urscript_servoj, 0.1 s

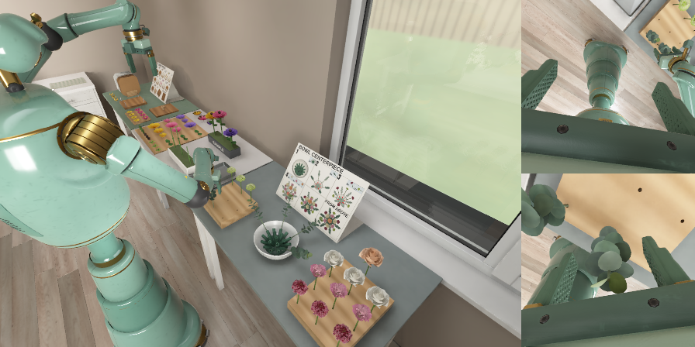R joints 26 31 -46 86 67 -93 46, 428 -215 992, 11 7 -99, 30 -95 -3, 76. L joints 122 11 -104 64 163 -121 93, 486 69 1493, 0 0 -100, 0 -100 0, 110. Torso joints 606. Base. Camera -317 -873 1816, 70 37 -61, 44 -90 -3
servoj([0.4587, 0.5328, -0.8072, 1.5006, 1.1634, -1.6227, 0.8057]) # right
rq_move(80) # right
servoj([2.1375, 0.1959, -1.8073, 1.1217, 2.8430, -2.1176, 1.6256]) # left
rq_move(0) # left
set_torso([0.606])
set_base([0.000, 0.000, 0.0000])

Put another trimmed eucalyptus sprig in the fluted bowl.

servoj([0.4573, 0.5334, -0.8074, 1.5013, 1.1629, -1.6217, 0.8056]) # right
rq_move(172) # right
